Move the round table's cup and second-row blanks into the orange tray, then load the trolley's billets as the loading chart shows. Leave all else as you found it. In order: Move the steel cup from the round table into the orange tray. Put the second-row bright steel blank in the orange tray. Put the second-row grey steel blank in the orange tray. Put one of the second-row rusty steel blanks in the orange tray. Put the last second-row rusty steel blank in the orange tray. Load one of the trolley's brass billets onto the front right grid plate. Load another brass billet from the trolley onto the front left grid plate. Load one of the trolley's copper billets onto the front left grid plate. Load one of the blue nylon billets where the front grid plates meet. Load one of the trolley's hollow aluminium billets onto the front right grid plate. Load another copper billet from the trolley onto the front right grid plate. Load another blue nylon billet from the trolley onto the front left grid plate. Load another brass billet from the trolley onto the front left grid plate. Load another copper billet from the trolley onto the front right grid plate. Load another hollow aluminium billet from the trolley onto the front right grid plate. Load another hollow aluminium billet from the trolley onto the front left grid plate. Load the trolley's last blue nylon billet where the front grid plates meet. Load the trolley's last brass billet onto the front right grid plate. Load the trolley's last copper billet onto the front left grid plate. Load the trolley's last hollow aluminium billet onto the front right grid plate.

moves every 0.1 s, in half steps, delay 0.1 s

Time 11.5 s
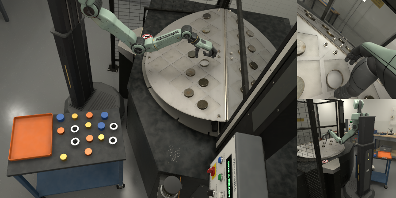C555 R635814565523597496597477490090t520502649i531610650m508610650r487549580e518808575

hold
R500500500
R501504499i500499500m500498500
R504518499t500504500i500495500m500495500
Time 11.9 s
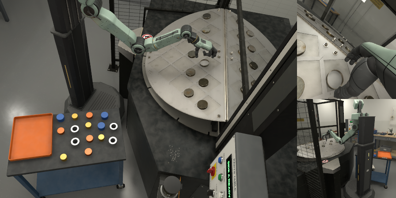C555 R635814565523597495597476491090t520502649i531610650m508610650r487549580e518808575

R507534499
R510544499i500495500m500495500
R510544499t500504500i500495500m500495500
R509540497i500495500m500495500
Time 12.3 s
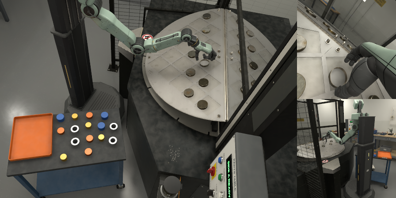C555 R637823565523597496597477491079t520506649i531604650m508604650r487549580e516810575

R509536497t500504500i500495500m500495500
R507528499t500504500i500495500m500495500
R503518500t500504500i500495500m500495500
R500508500t500504500i500495500m500495500
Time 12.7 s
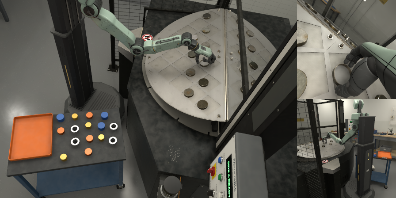C555 R638829565523597496597477491068t520510649i531598650m508597650r487549580e515811575

R500502500t500504500i500495500m500495500
Rt500504500i500501500m501500500
Rt500504500i500501500m500501500
Rt500502500i500498500m500498500
Rt500505500i500495500m500495499r500500497
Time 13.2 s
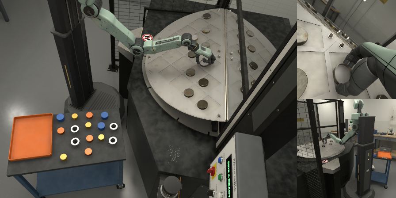C555 R638829565523597495597476491064t520514649i531597650m508597650r487549580e515811575

hold
R501500499i500495499m500495499r500500496
R507496499t500505499r500500497
R514494497r500500497
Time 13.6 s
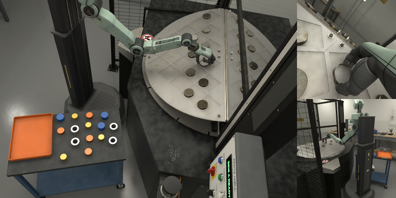C555 R639829565523597496597477491062t520513649i531595650m508594650r487549575e516810575

R518494496t500507499r500500497
R517498497i499498500r500500497
R511508497r500501497
R507516499
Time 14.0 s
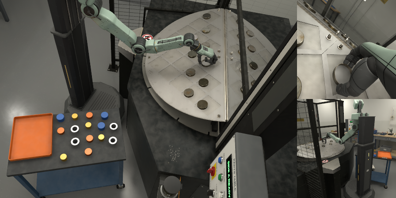C555 R642829564523597496597477491062t519513648i530595650m508593650r487549572e518808575

R504516499
Rt501507500i500498500m500499500r500501498
hold
hold
